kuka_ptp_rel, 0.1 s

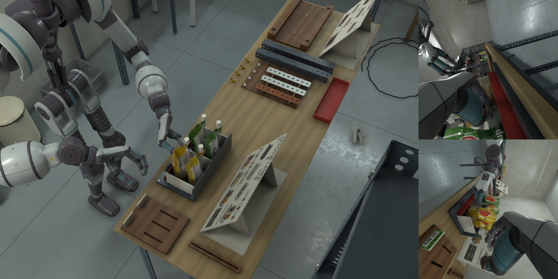R joints 16 70 -26 133 33 -30 -35, 577 -265 196, 84 -14 -52, 17 99 1, 34, tips 21 31 153, 30 85 154, 5 85 154. L joints 12 25 -33 116 21 -24 -73, 610 -1 60, 95 -3 -30, 1 100 -8, 0, tips 20 -49 153, 27 -67 154, 6 -69 154. Torso joints 563. Base. Camera 1216 -812 1499, -30 51 -81, 87 50 -1

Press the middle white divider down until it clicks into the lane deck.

L: PTP_REL {A1 0.03, A2 0.03, A3 0.03, A4 0.10, A5 0.02, A6 -0.10, A7 0.05}
